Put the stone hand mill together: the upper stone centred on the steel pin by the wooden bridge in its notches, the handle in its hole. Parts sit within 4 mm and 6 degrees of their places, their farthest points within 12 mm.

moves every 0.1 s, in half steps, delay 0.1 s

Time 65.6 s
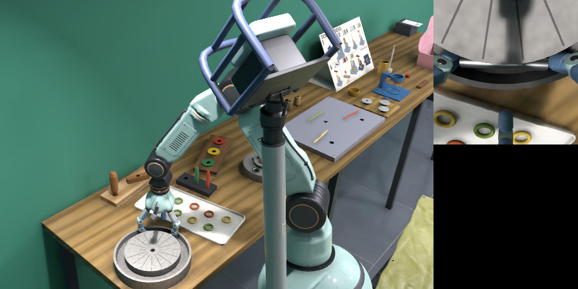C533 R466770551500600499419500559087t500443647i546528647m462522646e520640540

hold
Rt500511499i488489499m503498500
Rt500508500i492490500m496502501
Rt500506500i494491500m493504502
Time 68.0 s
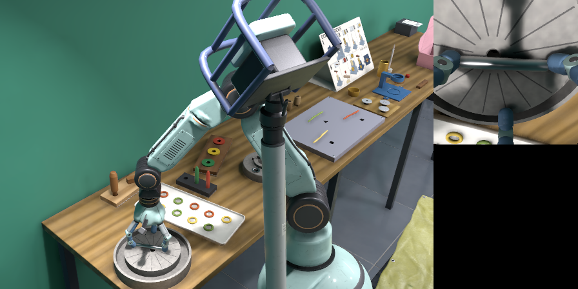C533 R461764530500600500420500559084t500443647i545528646m464521646e521638531

Rt500505500i495493500m499501501
Ri496494500m498501501
Rt500504500
Rt500502500i498497500m499500500
R500502500t500499500i500500499m500500499
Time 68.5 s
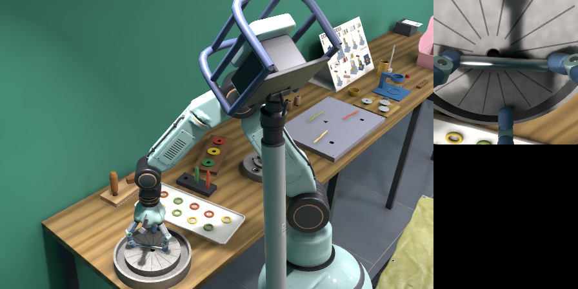C533 R461764530500600500420500559085t500443646i545528647m464521646e521638531

Rt500497500i502501500m498501500
Rt500496500i504502500m496502500
Rt500488500i511505501m480511501
Rt500492500i513506500m476514500
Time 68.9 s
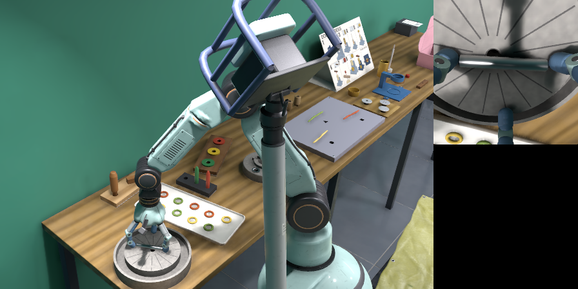C533 R461764530500600500420500559090t500439647i548529646m463521646e521638531

Rt500498500i510504500m475515499
Rt500503500i502500499m486509498
Ri498498500m500501500
Rt500502500i497498500m505497501
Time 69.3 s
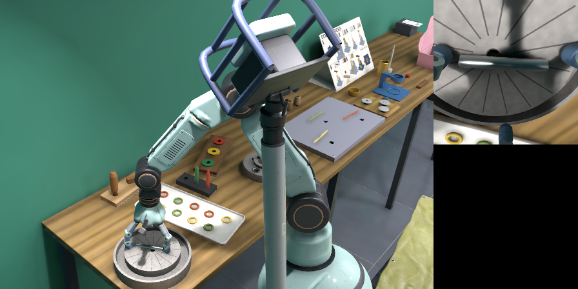C533 R461764530500600500420500559120t500435647i558533647m438536646e520638531

Rm506496501
hold
R500498500t500501500
R500496500t500499500
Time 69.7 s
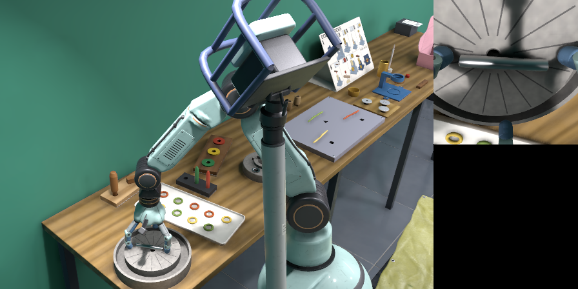C533 R461764530500600500420500559113t500435646i556532647m444532647e520638531

R500490500t500503501i494496501m506496501
R500482500t500501500i500499500m501500500
R500474500t500501500i501500500m499500500
R500468500t500499500
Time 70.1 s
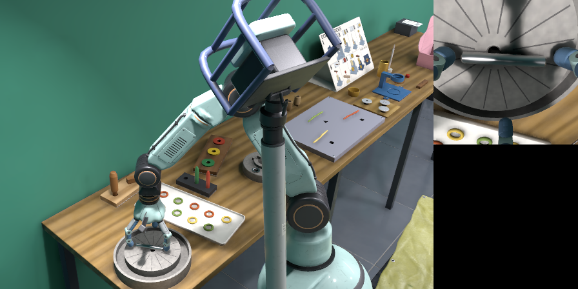C533 R461761530500600500420500559108t500437647i553530647m447531647e522637531

R500476500t500499500
hold
hold
hold
Rt500498500i501501500m499501500
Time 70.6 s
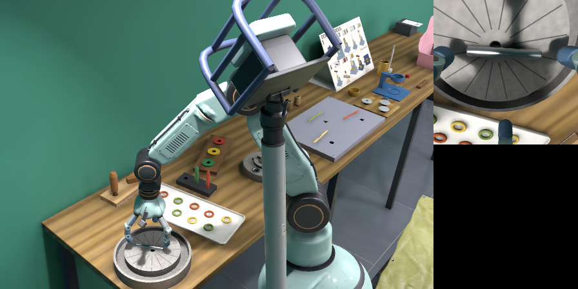C533 R461758530500600500420500559112t500436647i555531647m445531647e525635531

Rt500495501i506504501m494504501
Rt500490501i509506501m489507501
Rt500485500i510506500m488507500
Rt500490500i509505499m491505499
Ri507504499m495503499
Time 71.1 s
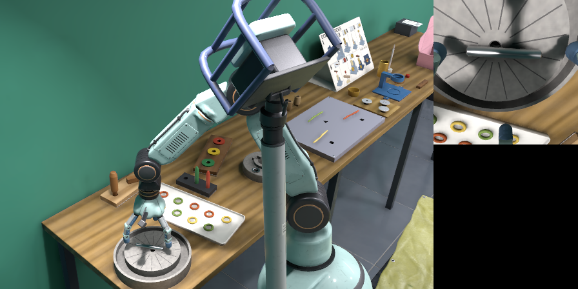C533 R461758530500600500420500559134t500426648i564537648m434538648e525635531

Rt500496499
hold
Rt500500499i498499500m502499500
R498500498500510500500t500513500i489494500m511494500
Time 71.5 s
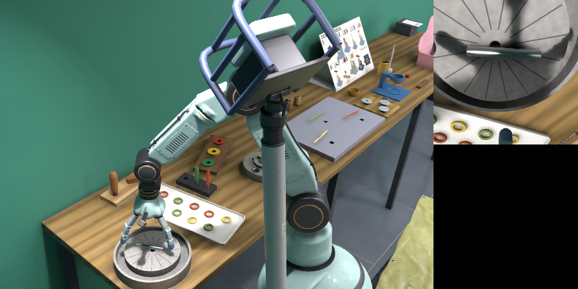C533 R461758530500600500420500559142t500418647i571541647m429541646e525635531

R496500496500526500500
R494502497500534500500t500511500i491495500m510495500
R493502495500536500500t500506500i491495500m509495500
R493502495500536500500t500505500i490494500m510494500
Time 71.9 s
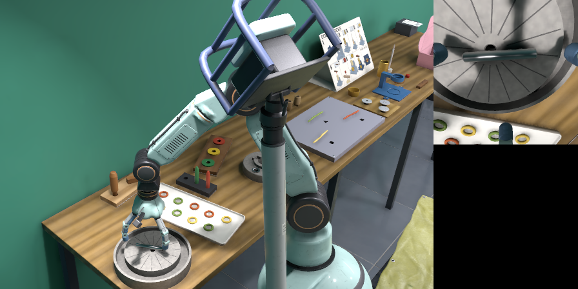C533 R460758530500600500430500571123t500431647i560535647m440535647e524636530

R493502495500536500500t500505500i491494500m510494500
R491504495500538500500t500506500i491495500m510494500
R491504493500538500500t500507500i490495500m510494500
R493502495498536500500t500508500i490495500m510494500
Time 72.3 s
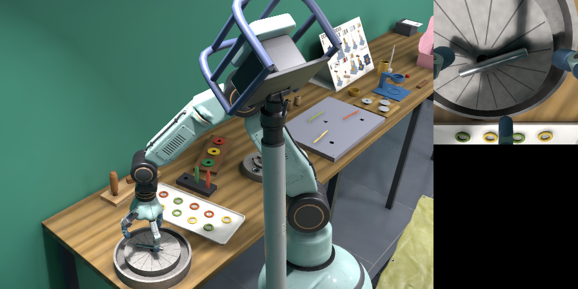C533 R458758528500600500452500588101t500438647i550528647m452528647e523636530

R493500495498536500500t500508499i490494498m510494496
R494502497500536500500t500509500i490494494m510494492
R494502497500536500500t500509500i490494490m511494488
R496502496500536500500t500509499i489494488m510494489
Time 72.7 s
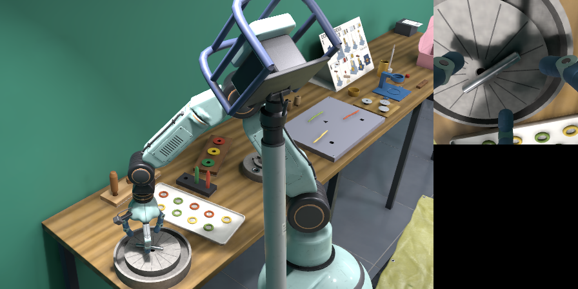C533 R457759527500600500478500598075t500447647i537522645m464521643e521637530

R496502496500536500500t500511493i490494491m509495493
R496500498500536500500t500512489i495497495m503498497
R498500498500536500500t500513488m503498499
R498500498500526500500t500511492i498498500
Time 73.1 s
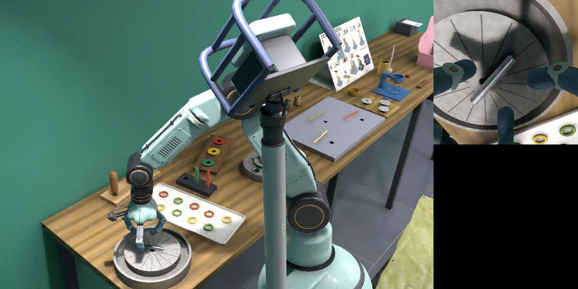C533 R456759527500600500506500600049t500461641i525515633m475514633e520638529

Rt500507498i498499499
Rt500498504i495497498m505497498
Rt500495503i499500500m501500500
Rt500500497
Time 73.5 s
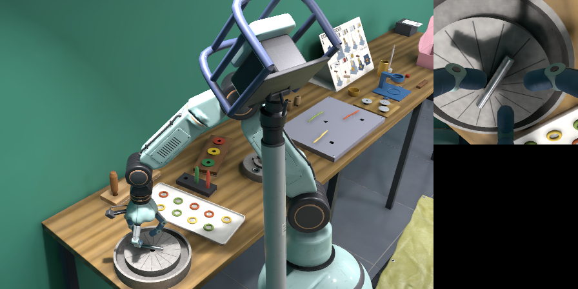C533 R456759526500600500517500598039t500471635i523513632m477513632e520638529

Rt500504496
hold
R500508500
R500524500500502500500t500502500
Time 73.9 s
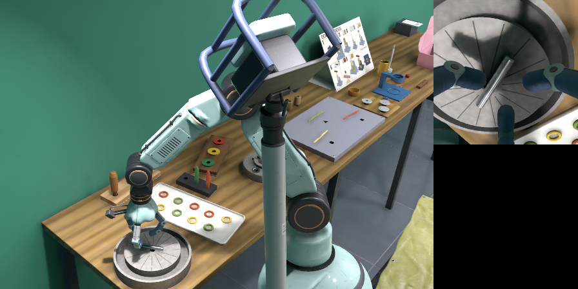C533 R456759526500600500517500599038t500471633i523513633m477513632e520638529

R500534500
R500534500
R500524500
R500512500
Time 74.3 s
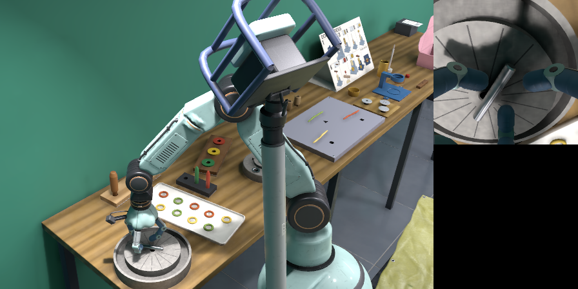C533 R456765526500600500518500598037t500473633i523514633m477513632e517640529

hold
hold
hold
R500502500
hold
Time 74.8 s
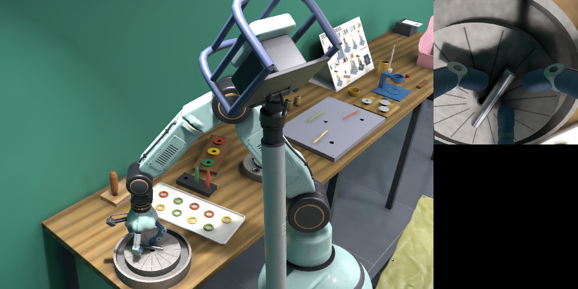C533 R456767526500600500518500598037t500473633i523514633m477513632e516641529

R500504500
R500506500
R500508500
R500510500
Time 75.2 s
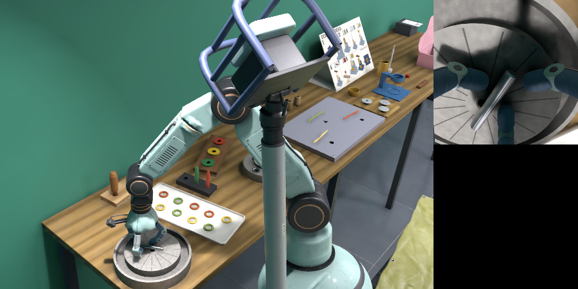C533 R456768526500600500518500598037t500473633i523514633m477513632e515641529

hold
R500500500
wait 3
Ri500499500
hold
Rt500505500i496497500m504497500
hold
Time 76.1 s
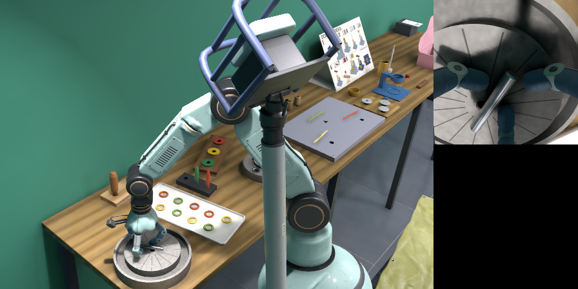C533 R456768526500600500518500598037t500473633i523513633m477514632e515642529

Ri496498500
Rt500503500i496498500m504498500
Rt500503500i496498500m504498500
R500500500t500503500i496498500m504498500
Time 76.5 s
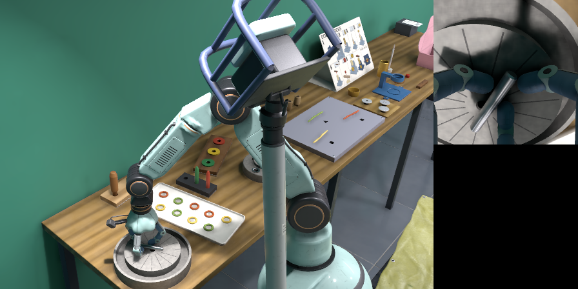C533 R456768526500600500518500598026t500479633i518510633m482510632e515642529

Rt500503500i496498500m504498500
Rt500504500i496498500m504498500
Rt500504500i496498500m504497500
Rt500499500i496497500m504497500
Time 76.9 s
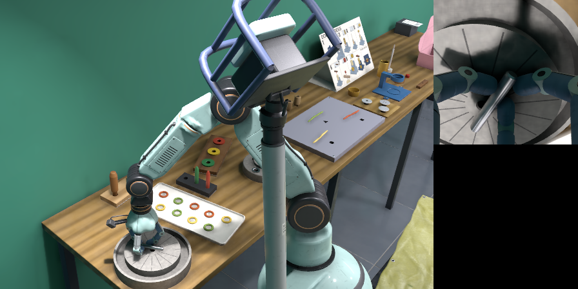C533 R456768526500600500518500598017t500483633i514508633m486508633e515642529

Ri495497500m504497500
Rm505497499
Ri495497499m505497499
Ri500500499m505497500
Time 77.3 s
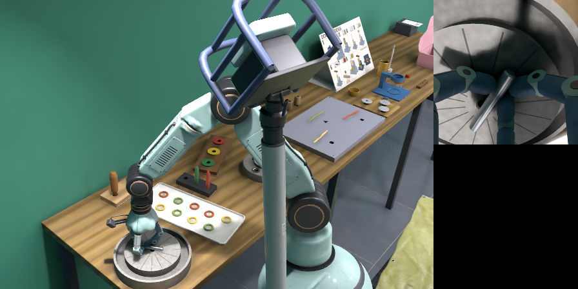C533 R456768526500600500518500598012t500480633i510506633m490506633e515642529

Rm505497500
Rm505497500
Rt500504498i497498498m502498497
Rt500506497i494496497m504497495
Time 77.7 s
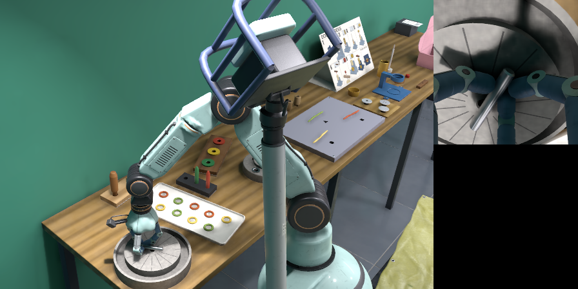C533 R456768526500600500518500598010t500480633i510506632m494504634e515641529

R500500500i493496497
R500494500
R500488500m504496496
R500484500
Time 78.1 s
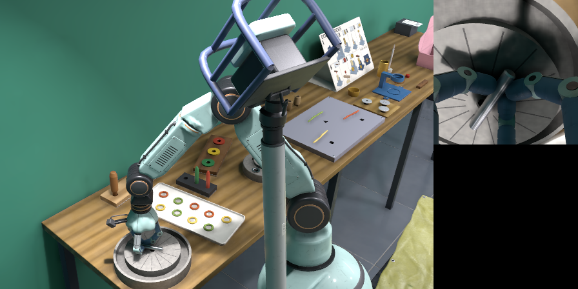C533 R456767526500600500518500598007t500481633i507505632m494505632e515641529

R500482500
R500480500
R500484500
R500492500
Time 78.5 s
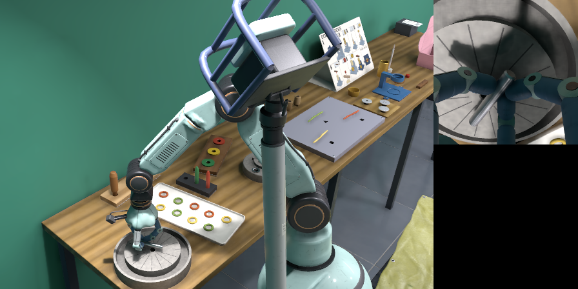C533 R456763526500600500518500598007t500481633i506505631m494504632e518640529

hold
hold
R500490500494496503500
R502482498491490507500
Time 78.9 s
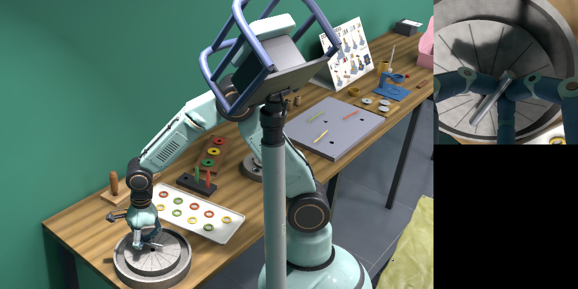C533 R456763526500600500518500598007t500481633i506505631m494504632e518639529

R504478500485484513500
R506480499481480516500
R506482499480478518500
R504484498480476518500
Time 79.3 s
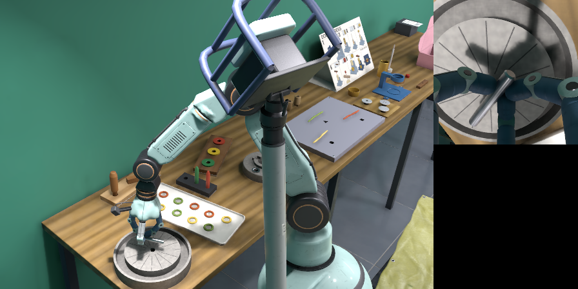C533 R456758525491599487505513599007t500481633i506505631m494504632e524636532

R504484498482476520500
R504486500482478522500
R504488500482478524500
R506490497484478522500
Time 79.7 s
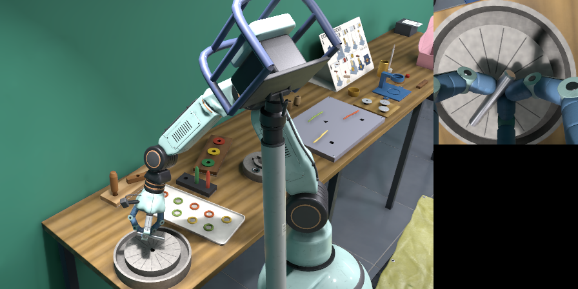C533 R457755525479593471485526595007t500481633i506505631m494504632e529633535

R504490498484476524500
R504490498484478526500
R504490500484480526500
R504492500484480526500
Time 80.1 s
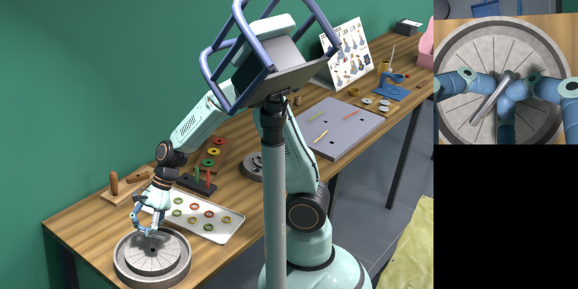C533 R457752524469584456465532588007t500481633i506505631m494504632e531633537

R504494498487480527500
R504494498487480529500
R506496497487482529500
R506498497489484529500
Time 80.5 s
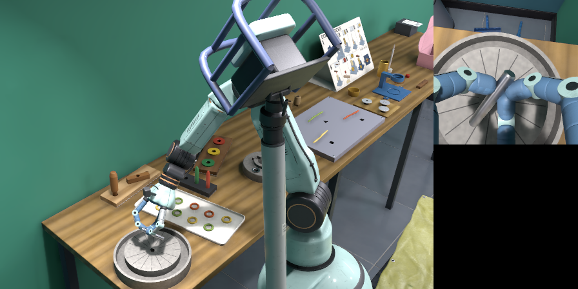C533 R458751523460572443446532578007t500481633i506505631m494504632e531634541

R504498498489484531500
R504498496489484531500
R504500498489486531500
R504500498489488531500
